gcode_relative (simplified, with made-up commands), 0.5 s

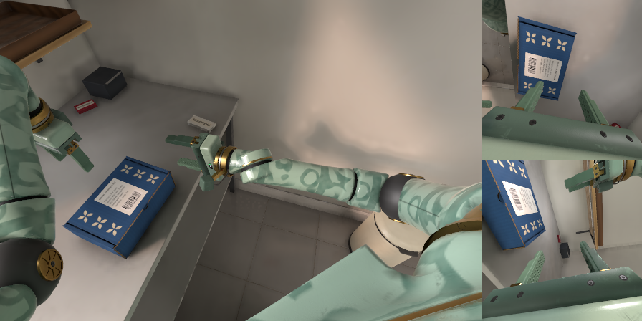R 544 -76 185, 75 64 -17, 13 11 99, 70. L 602 143 213, 6 -2 -100, 76 65 3, 69. Base. Camera 135 -36 623, 55 -29 -78, -47 -88 0

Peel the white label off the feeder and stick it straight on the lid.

M2
